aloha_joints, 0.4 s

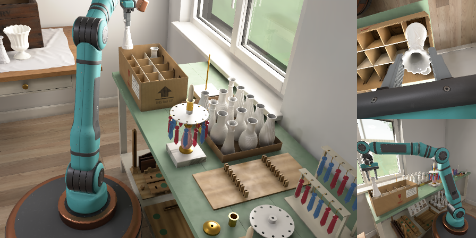R joints -50 14 71 0 95 61, 528 561 313, 0 0 -100, 19 98 0, 42. Base. Camera -269 -1169 962, 47 69 -55, 85 -53 6
[-0.877, 0.238, 1.245, -0.001, 1.654, 1.065, 0.38, 0.000, 0.000, 0.000]

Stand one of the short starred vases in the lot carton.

[-0.885, 0.220, 1.344, -0.001, 1.574, 1.074, 0.29, 0.000, 0.000, 0.000]
